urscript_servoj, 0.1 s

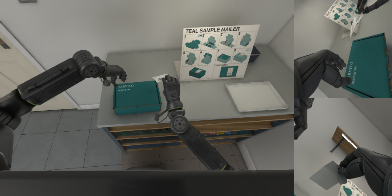R joints -4 22 -35 116 88 31 -84, 500 -87 204, 93 12 -34, 33 11 94, 0, tips 13 36 104, 18 44 105, 3 45 105, -10 38 101, -23 42 91. L joints 52 48 -61 110 57 -61 16, 518 120 170, 0 1 -100, -77 64 1, 30, tips 12 -18 105, 18 -61 105, 4 -61 105, -10 -61 103, -23 -63 92. Torso joints 851. Base. Head 0 57. Camera 127 -13 647, 54 1 -84, 0 -100 -1
servoj([-0.0629, 0.3758, -0.6188, 2.0164, 1.5303, 0.5431, -1.4642]) # right
rq_move(255) # right
set_thumb([0.013, 0.036, 0.104]) # right
set_index([0.018, 0.044, 0.105]) # right
set_middle([0.003, 0.045, 0.105]) # right
set_ring([-0.010, 0.038, 0.101]) # right
set_little([-0.023, 0.042, 0.091]) # right
servoj([0.9040, 0.8351, -1.0629, 1.9212, 0.9878, -1.0686, 0.2823]) # left
rq_move(160) # left
set_thumb([0.012, -0.018, 0.105]) # left
set_index([0.018, -0.061, 0.105]) # left
set_middle([0.004, -0.061, 0.105]) # left
set_ring([-0.010, -0.061, 0.103]) # left
set_little([-0.023, -0.063, 0.092]) # left
set_torso([0.851])
set_base([0.000, 0.000, 0.0000])
set_head([-0.0022, 1.0000])

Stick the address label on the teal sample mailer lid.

servoj([-0.0616, 0.3751, -0.6181, 2.0138, 1.5307, 0.5428, -1.4622]) # right
set_thumb([0.014, 0.047, 0.100]) # right
set_index([0.017, 0.035, 0.101]) # right
set_middle([0.004, 0.041, 0.103]) # right
set_ring([-0.010, 0.039, 0.101]) # right
servoj([0.9048, 0.8327, -1.0633, 1.9167, 0.9883, -1.0687, 0.2807]) # left
set_thumb([0.013, -0.017, 0.105]) # left
set_index([0.017, -0.061, 0.105]) # left
set_middle([0.004, -0.062, 0.105]) # left
set_base([-0.010, 0.044, -0.0390])
set_head([-0.0004, 0.9999])
